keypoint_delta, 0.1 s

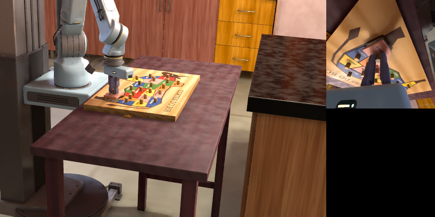R -149 520 1579, 0 100 -1, -80 0 61, 11. Base. Camera 575, 2 35 94, 100 -5 0

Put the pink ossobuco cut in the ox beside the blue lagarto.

R500504500496500503503500497
